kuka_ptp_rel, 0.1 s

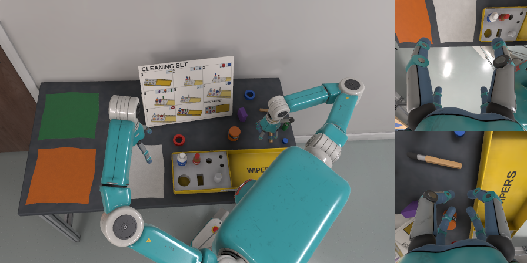R joints 12 88 -23 144 79 -84 -33, 251 -359 896, -1 1 -100, -3 100 1, 36, tips 0 -24 123, 25 0 123, 0 25 123, -25 0 123. L joints 111 48 -70 72 -69 110 -37, 491 174 1222, 0 0 -100, 0 -100 0, 126, tips 0 73 123, 73 0 123, 0 -73 123, -73 0 123. Torso joints 443. Base. Camera 87 436 2167, 27 -41 -87, -75 -66 8

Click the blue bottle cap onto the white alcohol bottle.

R: PTP_REL {A1 -6.93, A2 -2.95, A3 6.79, A4 -0.12, A5 -1.53, A6 -2.52, A7 -2.64}
L: PTP_REL {A1 -0.17, A2 0.06, A3 -0.02, A4 0.25, A5 -0.03, A6 -0.16, A7 0.10}
SET_torso({t1 1.4})
